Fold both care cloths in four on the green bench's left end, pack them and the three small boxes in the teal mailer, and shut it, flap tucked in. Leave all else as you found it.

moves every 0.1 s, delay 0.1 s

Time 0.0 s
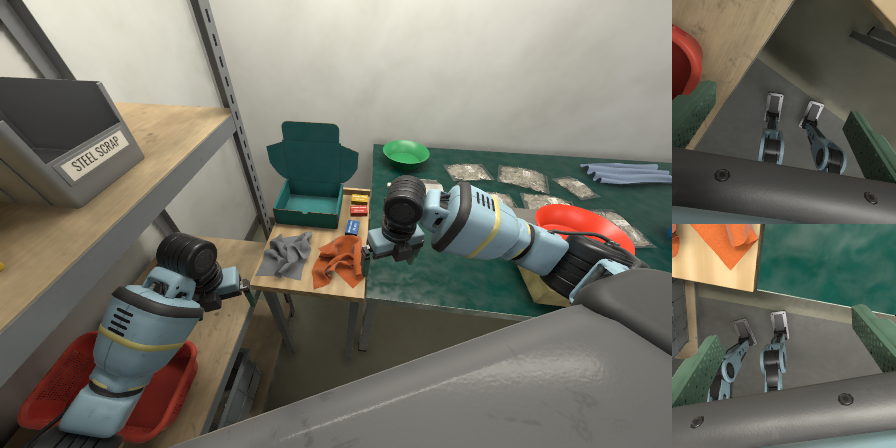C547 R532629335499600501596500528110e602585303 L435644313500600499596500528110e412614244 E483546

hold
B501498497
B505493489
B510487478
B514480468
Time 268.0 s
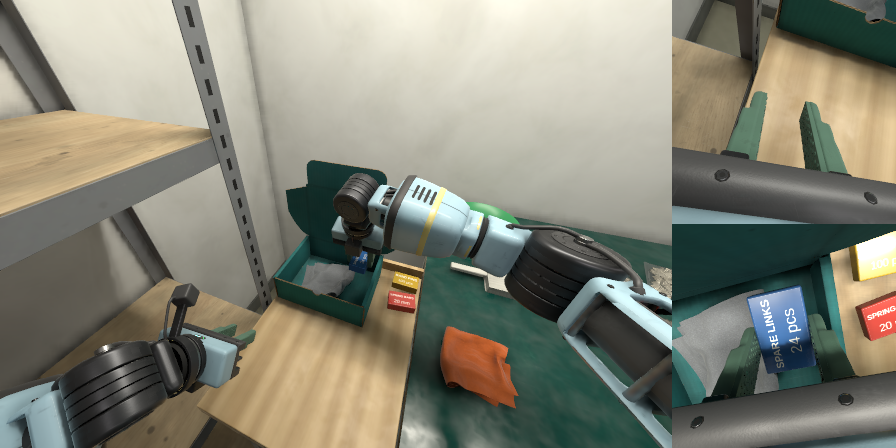C537 R516614361510597522592499461041e572563303 L457610310521571568595500470030e382597239 E492536

R501516503
R500513501
R500510500
R500505500
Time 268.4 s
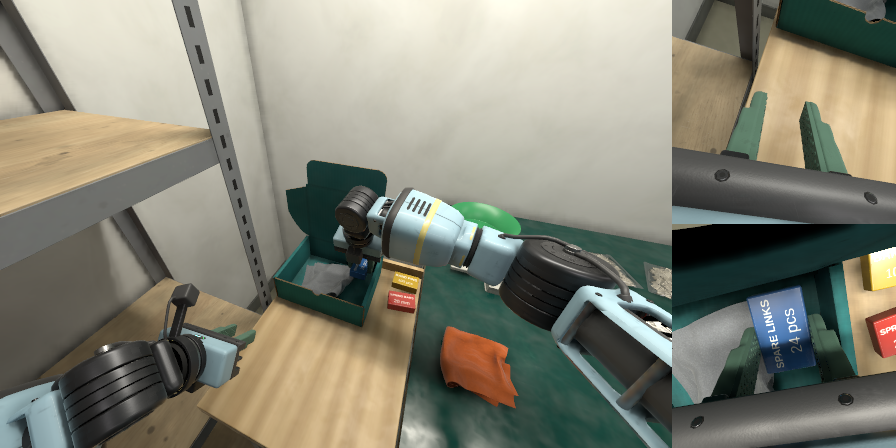C537 R516620362510597522592499461041e572565302 L457610310521571568595500470030e382597239 E492536

hold
hold
R501505500
R501510500
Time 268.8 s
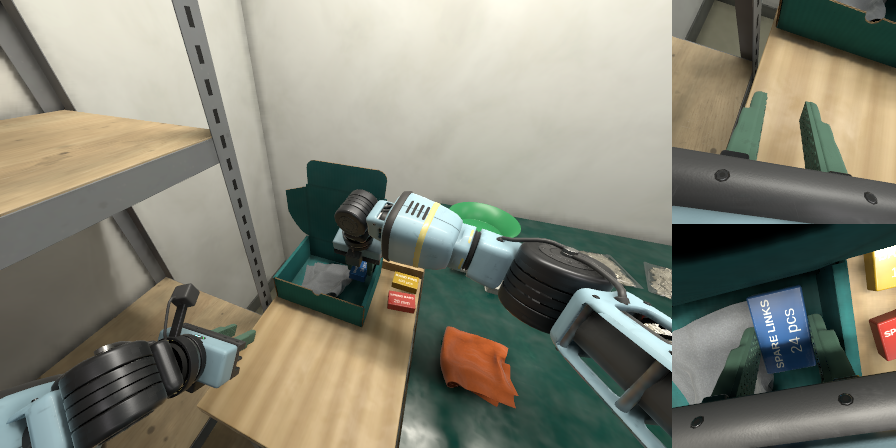C537 R516621362510597522592500461041e571566302 L457610310521571568595500470030e382597239 E492536

R501511500
R500510501
R500509501
R500507500e500500500
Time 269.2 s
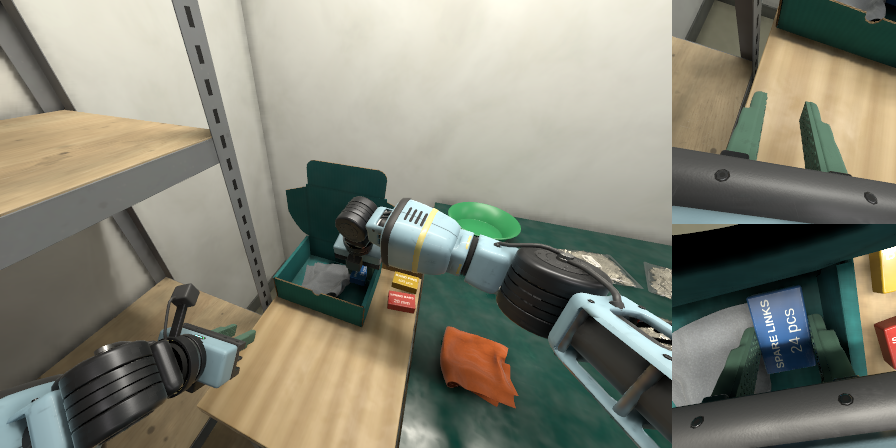C537 R517626362510597522592499461041e571568302 L457610310521571568595500470030e382597239 E492536

R501506499
R501505500
R500504500
hold
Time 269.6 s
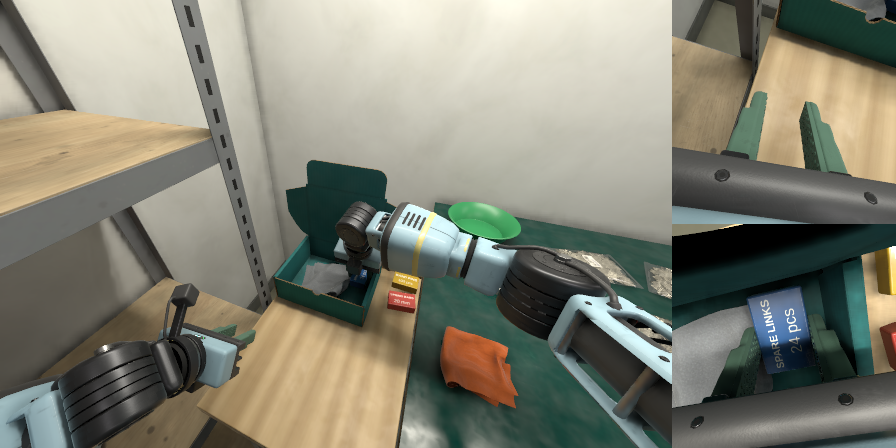C537 R517629362510597522592500461041e571569301 L457610310521571568595500470030e382597239 E492536

hold
hold
R499501500500500500508
hold
R499500501
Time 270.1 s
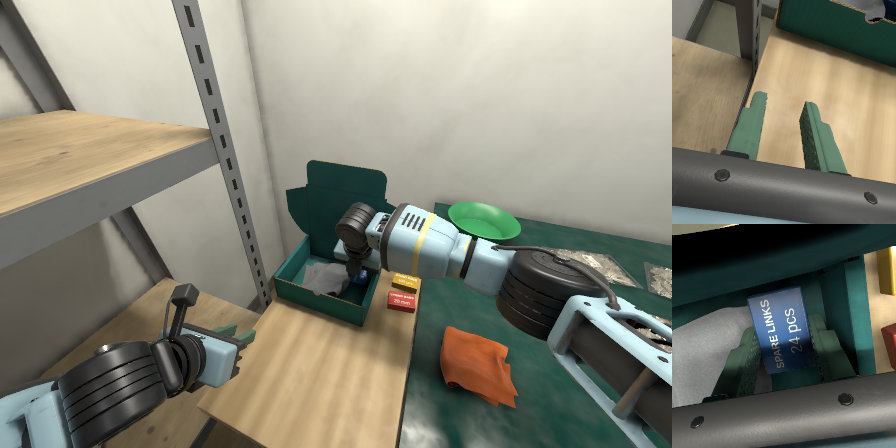C537 R516629362510597522592500461049e571569301 L457610310521571568595500470030e382597239 E492536

R500499501
R500495499
R500491498
R499489499
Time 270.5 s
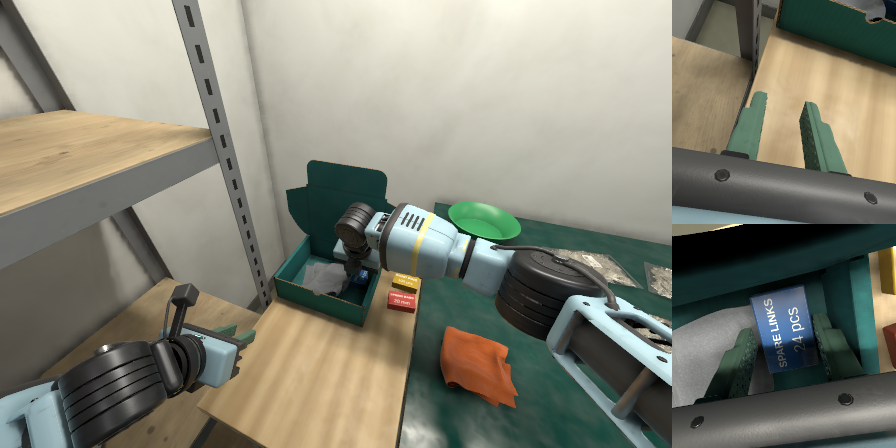C537 R516628362510597522592500461049e571569301 L457610310521571568595500470030e382597239 E492536

R499487499
R498481497
R498474495
R497471494
